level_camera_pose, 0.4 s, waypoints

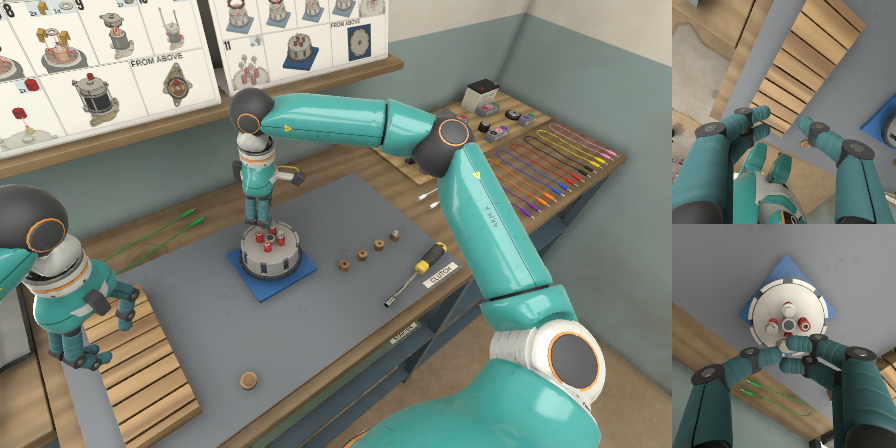R -96 535 507, 2 100 0, -8 0 -100, 0, tips 0 -11 130, 12 10 132, -12 2 128. L -271 507 231, 0 100 0, 39 0 92, 30, tips 0 24 145, 12 -23 147, -12 -23 147. Base. Camera 692, 7 73 68, 100 -9 0
R476634377502600500492500400000t500500500i500500500m500500500 L432627308500600500539500592030t500500500i500500500m500500500 B500500500

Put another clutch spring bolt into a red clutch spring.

R472637376501600500490500401000t500506497i500490494 Li500501500
